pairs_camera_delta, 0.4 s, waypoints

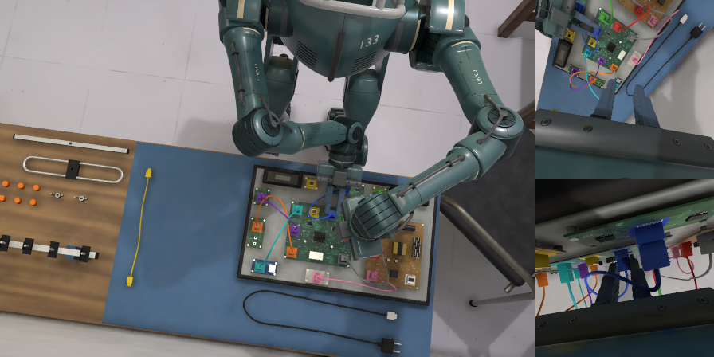R 168 79 1381, -12 95 29, 99 14 -3, 17. L 167 118 1089, -7 28 96, 19 95 -26, 26. Base. Camera 1420, 1 -21 -98

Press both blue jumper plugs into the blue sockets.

R: position x=+0 y=+1 z=-1 rotation rx=-0.4 ry=+0.0 rz=+0.1 grip=-17 | L: position x=+0 y=+0 z=+0 | base forward=+0 left=+0 turn_left=+0.0
